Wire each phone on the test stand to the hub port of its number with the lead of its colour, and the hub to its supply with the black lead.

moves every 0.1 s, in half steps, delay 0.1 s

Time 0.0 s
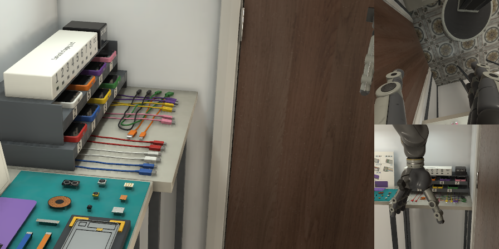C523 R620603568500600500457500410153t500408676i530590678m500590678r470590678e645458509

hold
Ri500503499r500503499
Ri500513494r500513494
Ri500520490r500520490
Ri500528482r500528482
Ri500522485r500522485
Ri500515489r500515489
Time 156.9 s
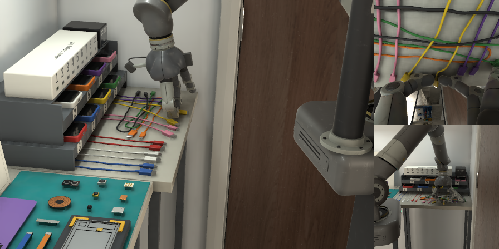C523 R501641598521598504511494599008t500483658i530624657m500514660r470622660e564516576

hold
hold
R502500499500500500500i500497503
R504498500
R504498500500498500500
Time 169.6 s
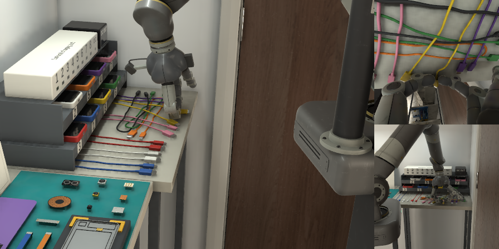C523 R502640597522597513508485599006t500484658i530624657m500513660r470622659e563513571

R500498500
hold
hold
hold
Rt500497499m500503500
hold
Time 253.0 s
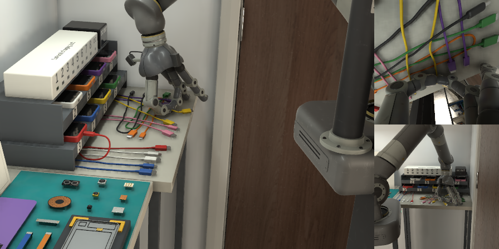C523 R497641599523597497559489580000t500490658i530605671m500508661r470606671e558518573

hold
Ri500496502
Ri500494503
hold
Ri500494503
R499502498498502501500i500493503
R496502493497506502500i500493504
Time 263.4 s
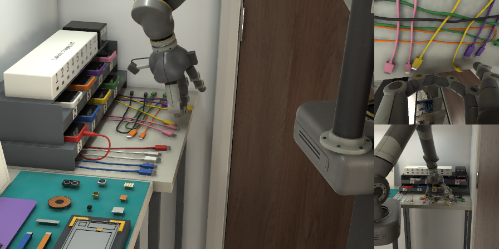C523 R507636588529594516513480597000t500486660i530590678m500504655r470603674e562508562

R501498509501484502500t500501496i500512495m500504502r500506496
R501498516499470503500t500495498i500524489m500511504r500511492
R503496519499460503500t500492498i500528485m500515504r500518487
R503498524499454503500t500492500m500512503r500518487
R503500527499450503500t500495500i500516489m500506501
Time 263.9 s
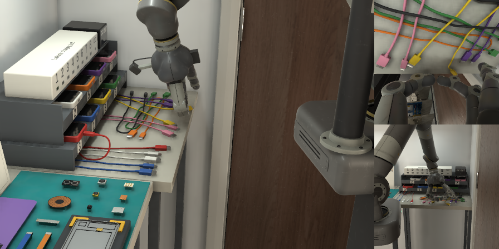C523 R507635592522595522489480597011t500482658i530611667m500516659r470611668e566505562

R504502528499446503500t500498500i500511491m500501501r500506495
R504504528498448504500r500506495
R502504525497454502500
R502506522498460501500t500501500
R502506518499468503500m500499500
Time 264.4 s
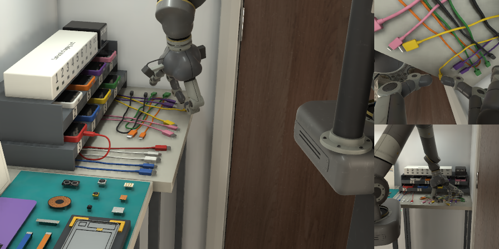C523 R507636600509596527445481582017t500478657i530624657m500519660r470624658e572503564

R503504512499476503500
R502502511498482501500
R501502506500492500500
hold
hold
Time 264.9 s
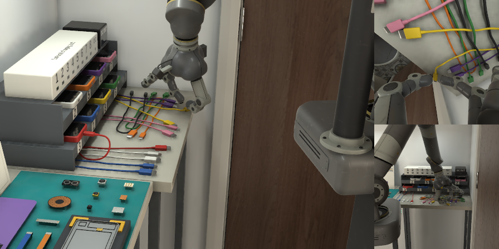C523 R507637602503596528432481571015t500479657i530625657m500518660r470625657e574503565

hold
hold
R500506500
R500514500
R500516500
R500512500
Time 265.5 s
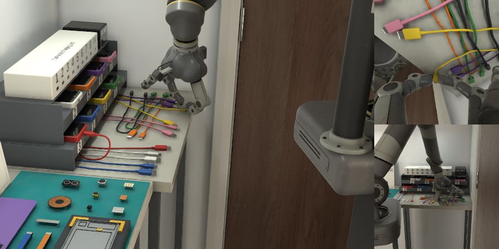C523 R507639602503596528432481571015t500479657i530625657m500518660r470625657e573504566

R500506500
R500504500
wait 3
Rt500500501
hold
Rt500501501
hold
hold
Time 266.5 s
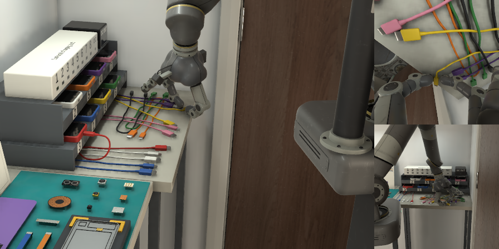C523 R507641602503596528432481571014t500481658i530625657m500518660r470625657e573504566

R499500503
R499500506
Rt500499501
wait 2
Rt500501499m500498499
Rt500504498i500496503m500494497r500498502
Rt500507496i500493506m500489494r500494505
Rt500509495i500493506m500487493r500492506
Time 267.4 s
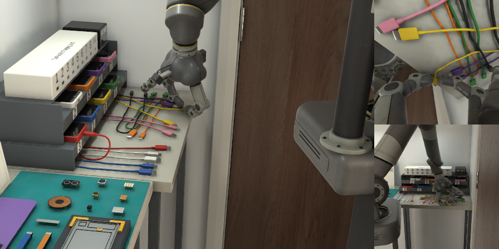C523 R507641603503596528432481571009t500482657i530622659m500515658r470624658e572504567

Rt500507497i500492506m500491496r500492506
Rt500504499i500492506m500495499r500492506
Ri500492506m500496499r500492505
Rt500503498i500492505m500497499r500492505
Rt500501499i500492505m500499500r500492505
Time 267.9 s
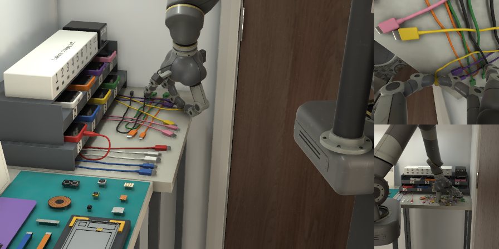C523 R507641603503596528432481571005t500484657i530611668m500512658r470611667e572504567

Ri500493504m500500501r500492505
Rt500500499m500501501r500495503
Rt500501500i500501499m500500501r500501499
Ri500506496r500507496
Ri500509494r500510494
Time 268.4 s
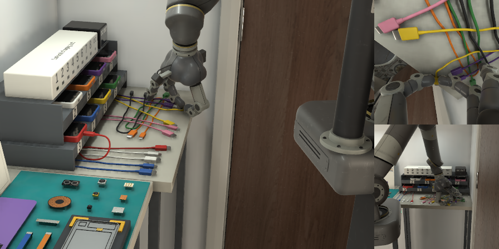C523 R507641603503596528432481571006t500484657i530605671m500513659r470604671e572504567

Ri500510494r500510494
Ri500508494r500508494
Ri500510492r500512491
Ri500511491r500512490
Ri500508494
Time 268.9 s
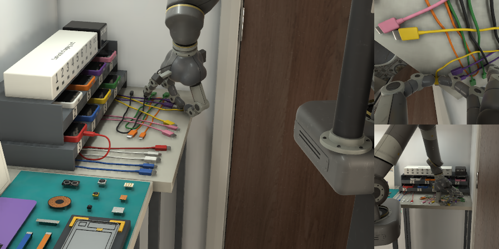C523 R507641603503596528432481571006t500484657i530619662m500513660r470621661e572504567

Ri500505496r500503497
Rr500503497
Ri500501499
Ri500501499
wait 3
R498500497497504499500
R495500492496510498500
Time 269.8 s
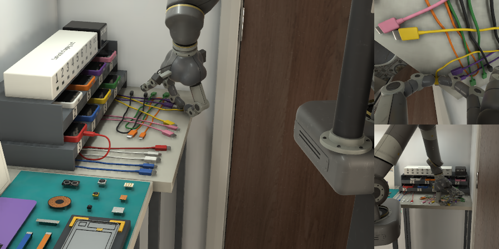C523 R507641603503596528433481572006t500484657i530626656m500513660r470626656e572504567

R494502487495514496500
R493502485495516496500
R492502484494518494500
R491502482492520495500
R492502484492518495500
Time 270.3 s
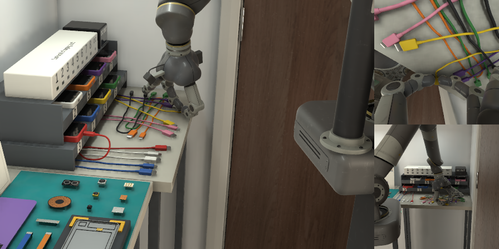C523 R505641599511597522444488582006t500484657i530626656m500513660r470626656e568507568

R494502487492516495500e492514514
R495502489493514497500
R497502492493510497500i500502498
R499500494496506498500
hold
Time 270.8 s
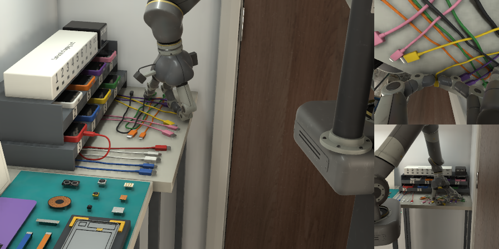C523 R504641595516598514454495589006t500485657i530627655m500513660r470626656e566510570

hold
hold
hold
R504500502t500497501i500497502m500503501r500499500
R505500504t500496501m500504501
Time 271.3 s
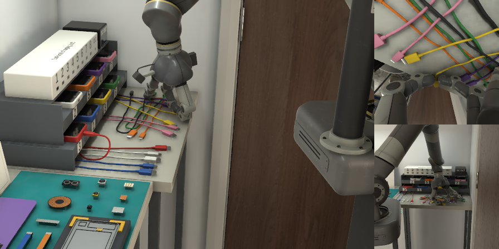C523 R504641595516598514455495589006t500485657i530627655m500513660r470626656e566510570

R507500503t500497500m500503500r500501499
R506500501i500502498m500501500r500505496
R506500501r500505496
Ri500504496r500502498
Ri500503496
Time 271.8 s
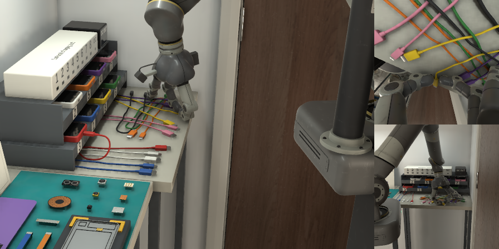C523 R505641596516598514454494589011t500482657i530623658m500516660r470626656e567509570

Ri500503496
Ri500504495r500502498
Ri500504494
Ri500506493
Ri500507491
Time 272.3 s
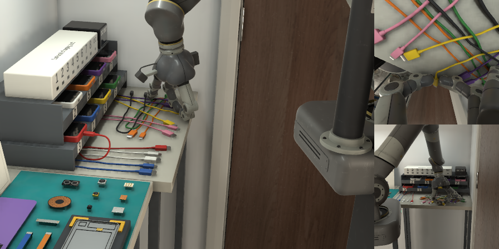C523 R505641596516598514454494589011t500482657i530623658m500516660r470622659e567509570

Ri500508490
Ri500508489
Ri500508489
Ri500505494
Ri500501500
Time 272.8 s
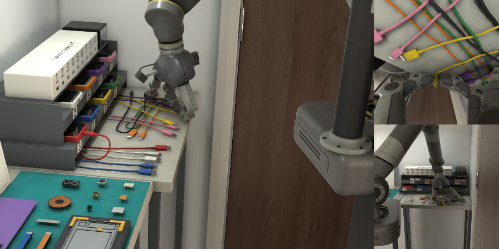C523 R505641596516598514455495589011t500482657i530629653m500516660r470622659e567510570

R500500500504500502500i500499502
R503498501517496508500i500497502
R504496500526494512500i500497503
R504496500517496508500t500500501i500498502
Ri500502498
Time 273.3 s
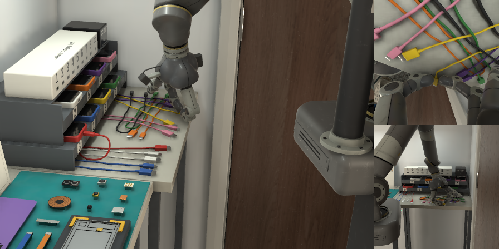C523 R505641596510596527453481586011t500482657i530624658m500516660r470622659e568505564

Ri500501499
hold
Ri500501499
hold
Ri500502498
hold
Ri500501498m500499500r500502498
Rt500502499i500500499m500496498r500501499
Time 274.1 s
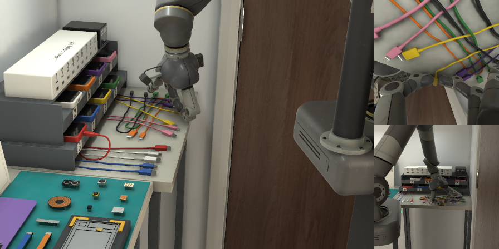C523 R505641597509596527453481586011t500482658i530623659m500516660r470622659e568505564

Rt500504498i500497502m500493497r500497502
Rt500505498i500495504m500492496r500493505
R500500500i500494505r500492507
Rt500502499i500495503m500498499r500495504
Ri500498501m500498500
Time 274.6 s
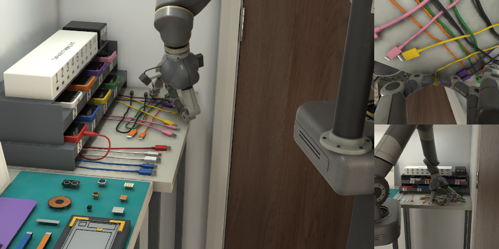C523 R505641597509596527453481586006t500484657i530612667m500512658r470612668e568505564

Rt500501499i500501499m500499500r500501499
Rt500501500i500498501r500502498
Rt500502499i500499500m500497498r500504497
Rt500507496m500490494
Rt500512493i500497502m500482489r500504497
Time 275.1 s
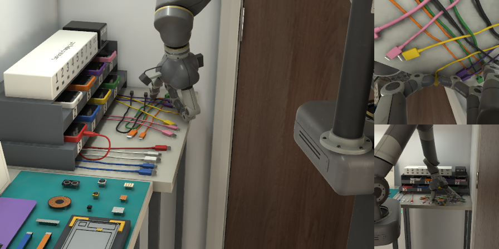C523 R505641597509596527453481586006t500484657i530609669m500513659r470611668e568505564

Rt500513492i500492504m500480487r500499500
Rt500514492i500492505m500479487r500497502
Ri500492504r500498501
Ri500493504r500501500
Ri500494503
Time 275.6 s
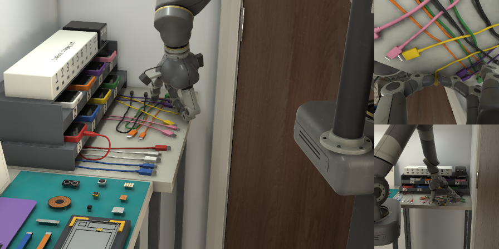C523 R505641597509596527453481586005t500484658i530600673m500513659r470606672e568505564

hold
Rt500515491i500497501m500478486r500499500
Rr500497502
Rr500495503
hold
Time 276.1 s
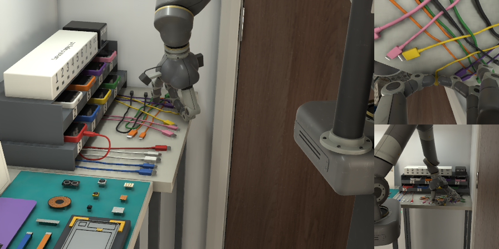C523 R505641597509596527453481586005t500484658i530595676m500513659r470606671e568505564

Ri500510495r500507495
Ri500514493r500512492
Ri500514492r500512491
Ri500513491r500511491
Ri500513491r500510492
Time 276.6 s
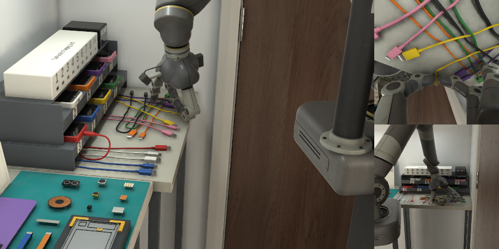C523 R505641597509596527453481586005t500485658i530608669m500513659r470614665e568505564

Ri500512491r500510492
Ri500509493r500507494
Ri500508494
hold
hold
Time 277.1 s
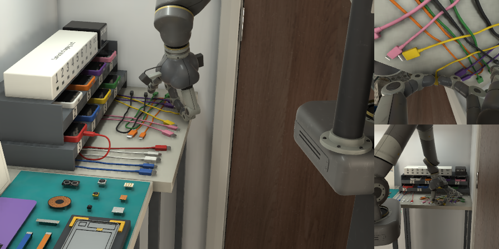C523 R505641597509596527453481586005t500485658i530624657m500513659r470624658e568505564

R498502501493502497500
R498504501486504492500
R499506503483504492500
R499506503484504493500
R498506501488502496500
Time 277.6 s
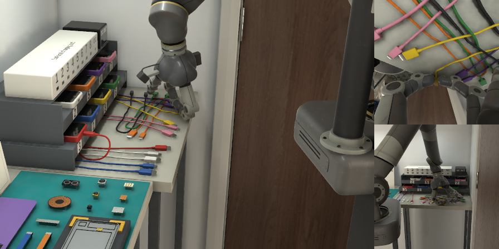C523 R505641597515597517454491589005t500485658i530626656m500513659r470624658e567509569

R500506500
R500506500500500500500
hold
hold
hold
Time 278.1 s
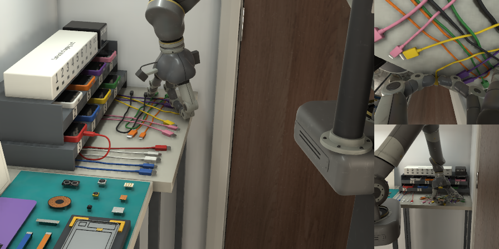C523 R505641597516598514455495589005t500485658i530626656m500513659r470624658e567509570

Rt500506497i500496504m500493497r500499501
Rt500511494i500493506m500485492r500496504
Rt500515491i500493506m500478486r500492507
Ri500492506r500491508
Ri500492506r500492506
Rr500492506
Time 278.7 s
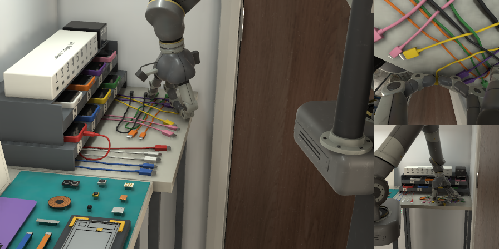C523 R505641597516598514455494589005t500485658i530622659m500513660r470616665e568509570

Ri500492506
hold
hold
Ri500492506r500499500
hold
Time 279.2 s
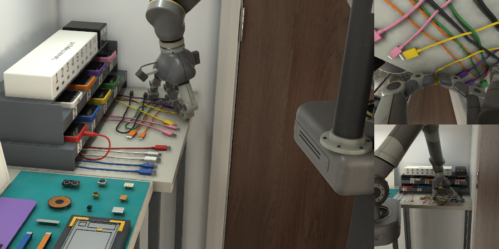C523 R505641597515598515455494589005t500485658i530620660m500513660r470609670e568509570

hold
Rr500495503
Rr500493504
R502504499
R502500499
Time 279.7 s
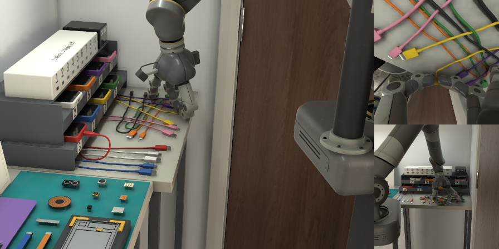C523 R505641597515598515455494589005t500485658i530620660m500513660r470603673e568509570

R502496499r500497501
R502494499502500499500
R502494499503498501500t500515491i500492506m500477485r500497501
R501494497503498501500i500492505r500496502
R500496500503500501500i500492505
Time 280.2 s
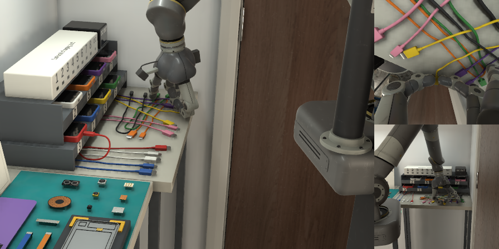C523 R505640597515598516454492589005t500485658i530614665m500513660r470598675e568508568

R500498500i500492505r500497501
Ri500492505
Rt500515490i500492505
Ri500492505
Ri500492505
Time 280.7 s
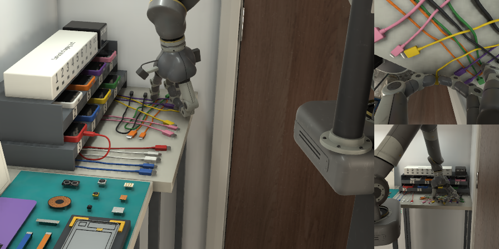C523 R505639597514597517455491589005t500486658i530606670m500513660r470594676e568507568

Ri500492504
Ri500491504
hold
Ri500492504
R502500499
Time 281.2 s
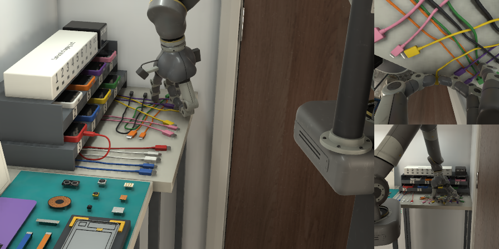C523 R505639597514597518455490589005t500486658i530602672m500513660r470594676e568507568

R505490492505498492500
R507480484511494484500
R507480474518478487500
R510486470521462499500
R507484474517450513500
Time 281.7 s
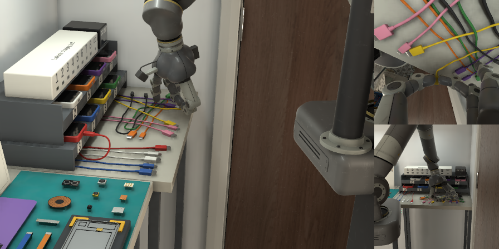C523 R506636593518594529444486581005t500486658i530596676m500513660r470594676e568503560

R496480482513440525500
R485480491506440532500
R481480496500442533500
R480482498497446533500
R485486498496460524500
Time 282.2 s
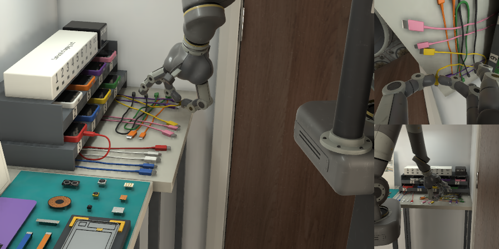C523 R503631590476590535417462540004t500486658i530595676m500513660r470594676e584493550

R488490500495472515500
R489492502495476510500
R491494501496478509500
R491494501496478509500
R488496500495476510500
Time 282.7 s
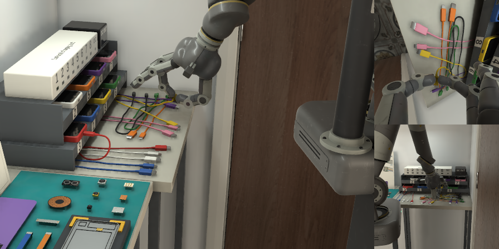C523 R499628589457587523414453519004t500485659i530595676m500513660r470594676e591492554

R489494505496476509500e534512550
R488494503500474507500
R483496499502468503500
R482496502501466502500e548540588
R482494502501466502500e545546583
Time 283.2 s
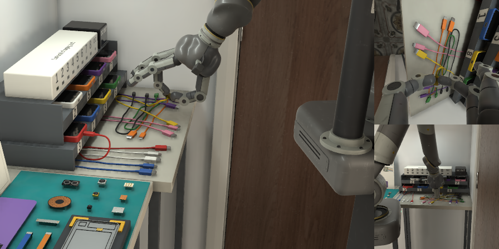C523 R495627589448585509415448496004t500485659i530595676m500512660r470594676e601499572

R482496497504464502500
R475498497512452500500
R464498499523436495500
R457500496531426490500
R455502493535422485500
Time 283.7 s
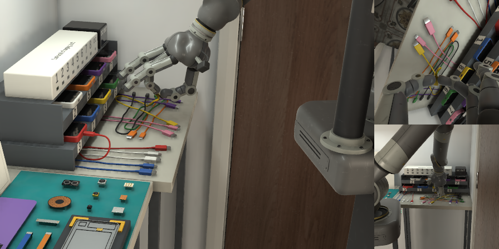C523 R488626588449586495426454450004t500485659i530595676m500512660r470594676e606515593

R457502492539426483500
R462504493540434482500
R469504491540444484500
R470504493534454486500t500516489m500478486
R470504498525462487500
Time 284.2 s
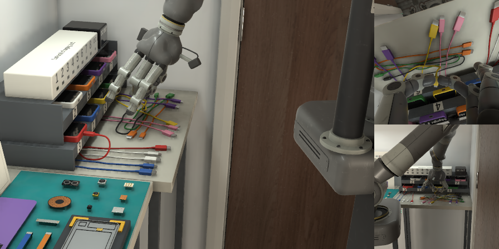C523 R478627586465594501470490405004t500485659i530595676m500512660r470594676e589519593

R471506499516468488500
R479506501510478489500
R491502501504490495500
R498500501
hold
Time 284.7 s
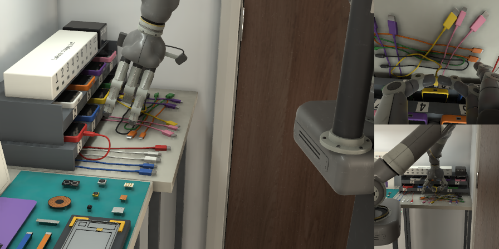C523 R473628586473596505491502400004t500485659i530595676m500512660r470594676e581521592

hold
Ri500513493m500479487r500512494
Ri500514492r500514493
Ri500514492r500514492
Ri500513491r500513491
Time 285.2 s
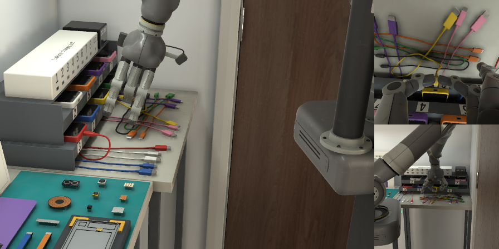C523 R473628586473596505490502400004t500485659i530606670m500512660r470605671e581521592

Ri500513491r500513491
Ri500511492r500512491
Ri500508494r500509493
Ri500506495r500507494
hold
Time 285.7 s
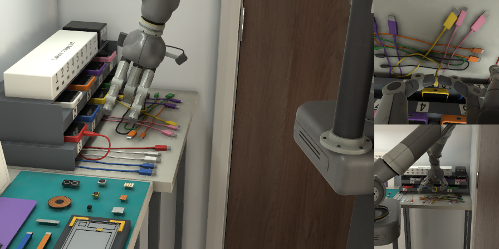C523 R473628586473596505490502400004t500485659i530622659m500512660r470622659e581521592

hold
R497500502500496493500
R490500504500490486500
R484500505501490483500
R482500504500492486500
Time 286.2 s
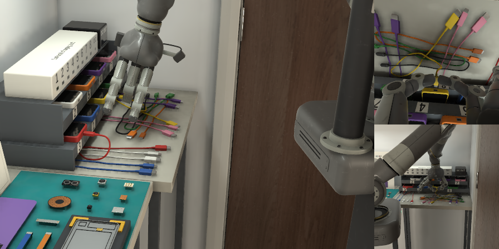C523 R471628586479598504495503400004t500485659i530625657m500512660r470625656e576523591

R482500502
R487500501501498497500
R489498502
R493500500
R496500500
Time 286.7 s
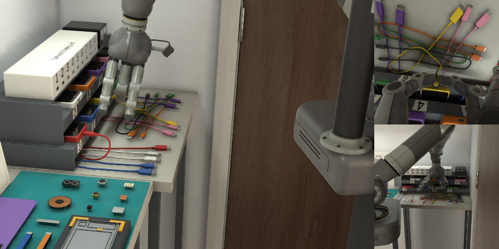C523 R468628587485599504499503400004t500485659i530625657m500512660r470625656e571525591

hold
hold
hold
hold
R500500500502504511500
R500500500503506524500
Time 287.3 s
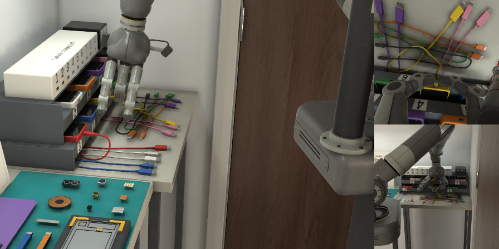C523 R467628587483599504498504400004t500485659i530625657m500512660r470625656e572525591

R503496498503506531500e554482511
R502496499505508535500
R501498497505508535500
R501496494506506532500
R501496497503504524500
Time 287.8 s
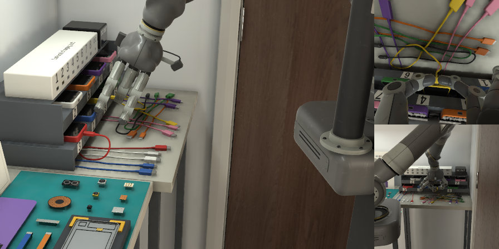C523 R467628587456589510489506401004t500485659i530625657m500513660r470625656e584517590

R501498497501502513500
hold
R499500498
hold
hold
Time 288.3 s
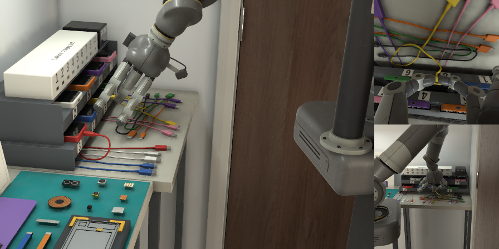C523 R467628586448585512487506401004t500485659i530625657m500513661r470625656e585515588

hold
hold
R499500498499500503500
R498500501500500507500e504498502
R498500501502500511500e506494499
R499500503502500515500
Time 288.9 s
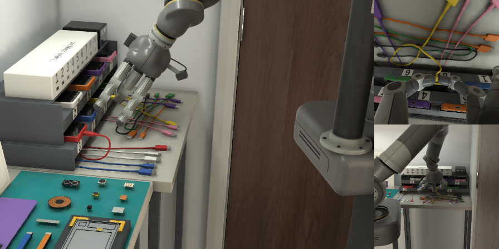C523 R467628586445583512487506401004t500486659i530625657m500513661r470625656e586514588

R500500500503500517500
R502502499503500517500
R502502499502500518500e524522530
R500502500502500518500
R500500500501500516500
